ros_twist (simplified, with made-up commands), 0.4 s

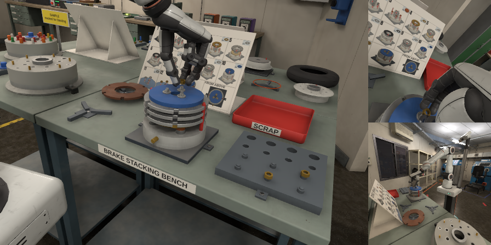R 556 -194 1050, 4 -4 -100, 77 -63 6, 9, tips 21 51 176, 34 80 177, 8 82 178, -14 61 79, -31 60 72. Base. Camera -93 -377 1264, 86 22 -46, 28 -96 7

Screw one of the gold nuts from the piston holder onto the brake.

twist: {linear: {x: 0.000, y: 0.000, z: -0.007}, angular: {x: 0.00, y: 0.00, z: 0.00}}
gripper: {position: 0.000}
thumb: {thumb_x: 0.000, thumb_y: -0.008, thumb_z: 0.004}
index: {index_x: 0.000, index_y: 0.004, index_z: 0.003}
middle: {middle_x: 0.000, middle_y: 0.004, middle_z: 0.002}
ring: {ring_x: 0.000, ring_y: 0.000, ring_z: 0.000}
little: {little_x: 0.000, little_y: 0.000, little_z: 0.000}
cmd_vel: {linear: {x: 0.000, y: 0.000}, angular: {z: 0.000}}
